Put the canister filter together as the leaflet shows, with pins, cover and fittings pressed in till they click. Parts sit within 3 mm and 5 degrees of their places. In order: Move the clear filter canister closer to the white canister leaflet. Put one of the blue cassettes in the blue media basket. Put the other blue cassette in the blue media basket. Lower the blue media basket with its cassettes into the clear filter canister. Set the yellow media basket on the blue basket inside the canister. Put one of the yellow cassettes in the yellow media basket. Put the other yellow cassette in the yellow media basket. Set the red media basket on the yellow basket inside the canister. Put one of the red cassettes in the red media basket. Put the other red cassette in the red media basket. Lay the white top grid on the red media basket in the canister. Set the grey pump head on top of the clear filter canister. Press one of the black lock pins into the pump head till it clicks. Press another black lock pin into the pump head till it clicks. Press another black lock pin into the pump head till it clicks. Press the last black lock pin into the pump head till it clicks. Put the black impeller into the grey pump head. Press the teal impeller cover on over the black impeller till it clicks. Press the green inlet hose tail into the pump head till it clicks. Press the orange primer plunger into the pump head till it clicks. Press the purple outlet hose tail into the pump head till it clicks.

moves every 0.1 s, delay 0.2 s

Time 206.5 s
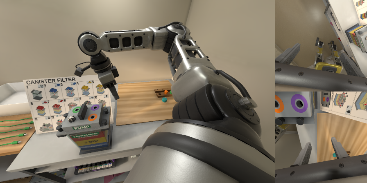C538 R480569339517598508457500590055e544518351 L409524243500600500558500581110e413483172 E446538

R544521531498491503500
R544521529499491503500
R544522528499491502500
R544522528498491502500
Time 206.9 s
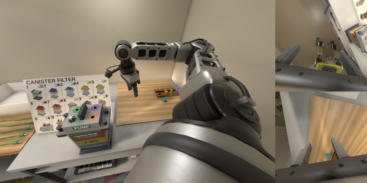C538 R499579353511599507445500584055e567530344 L409524243500600500558500581110e413483172 E446538

R544523528498491502500e533522473
R544523528498490502500e528521474
R544524527498490502500
R544525526498491502500
